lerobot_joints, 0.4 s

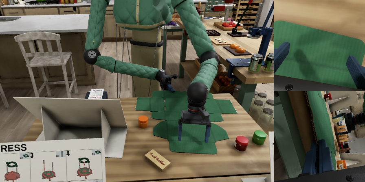R joints 37 -1 -122 93 -54 -77 17, 334 361 789, 76 64 -12, 13 4 99, 3. L joints 10 34 -3 89 28 -78 21, 763 563 819, 33 8 -94, 32 -95 3, 105. Torso joints 873. Base. Camera 1483 616 1449, -80 -35 -49, -39 92 -2
{"right_j1.pos": 37.3, "right_j2.pos": -1.2, "right_j3.pos": -122.2, "right_j4.pos": 92.9, "right_j5.pos": -53.7, "right_j6.pos": -77.4, "right_j7.pos": 17.4, "right_grip.pos": 3, "left_j1.pos": 10.3, "left_j2.pos": 33.7, "left_j3.pos": -3.4, "left_j4.pos": 89.2, "left_j5.pos": 28.2, "left_j6.pos": -77.9, "left_j7.pos": 21.3, "left_grip.pos": 95, "t1.pos": 873.0, "forward.pos": 0.0, "left.pos": 0.0, "turn_left.pos": 0.0}

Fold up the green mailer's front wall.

{"right_j1.pos": 40.9, "right_j2.pos": 1.2, "right_j3.pos": -111.4, "right_j4.pos": 104.6, "right_j5.pos": -16.0, "right_j6.pos": -71.4, "right_j7.pos": 7.4, "right_grip.pos": 0, "left_j1.pos": -2.5, "left_j2.pos": 32.2, "left_j3.pos": 13.2, "left_j4.pos": 98.4, "left_j5.pos": 52.9, "left_j6.pos": -76.8, "left_j7.pos": 18.2, "left_grip.pos": 63, "t1.pos": 872.8, "forward.pos": 0.0, "left.pos": 0.0, "turn_left.pos": 0.0}
